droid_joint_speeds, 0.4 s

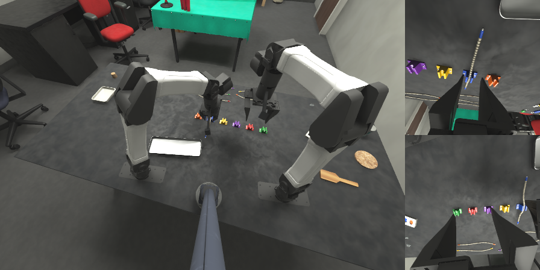R joints 27 13 81 89 89 28, 296 -154 162, -5 -1 -100, 1 100 -1, 75. L joints 43 20 96 48 103 36, 350 44 54, 35 -2 -94, 10 99 2, 36. Camera -92 10 630, 52 8 -85, 15 -99 0

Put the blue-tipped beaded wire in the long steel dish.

[0.00, 0.00, 0.00, 0.00, 0.00, 0.00, 0.00, 0.00, 0.01, 0.03, -0.16, 0.02, 0.00, 0.52]
